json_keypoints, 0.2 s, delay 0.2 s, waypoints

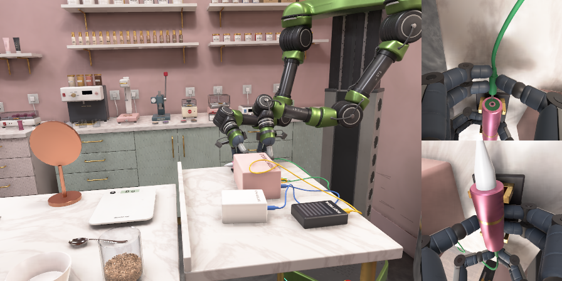R 575 -165 22, 4 42 -91, -54 -76 -37, 23, tips 0 -21 128, 12 19 129, -12 20 130. L 498 -119 22, 0 -5 -100, 62 79 -4, 4, tips 0 13 128, 12 -8 130, -12 -9 131. Base. Camera 1457 500 401, -70 -67 -24, -69 73 -3
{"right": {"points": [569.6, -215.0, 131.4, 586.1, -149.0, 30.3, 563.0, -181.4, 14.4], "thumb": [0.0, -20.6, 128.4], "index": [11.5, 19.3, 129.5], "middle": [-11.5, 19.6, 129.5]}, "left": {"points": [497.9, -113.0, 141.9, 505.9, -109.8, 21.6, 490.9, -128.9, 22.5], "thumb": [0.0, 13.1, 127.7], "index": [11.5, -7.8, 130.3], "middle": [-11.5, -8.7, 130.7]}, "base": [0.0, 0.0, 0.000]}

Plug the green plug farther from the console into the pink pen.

{"right": {"points": [569.8, -215.4, 131.8, 582.1, -153.9, 28.4, 566.5, -176.0, 17.5], "thumb": [0.0, -2.8, 117.7], "index": [11.5, 3.8, 121.3], "middle": [-11.5, 4.4, 122.3]}, "left": {"points": [501.1, -114.0, 144.1, 508.0, -112.2, 23.8, 495.4, -128.4, 24.6], "thumb": [0.0, 9.6, 126.5], "index": [11.5, -3.5, 128.0], "middle": [-11.5, -4.9, 128.0]}, "base": [-0.3, -0.6, 0.001]}
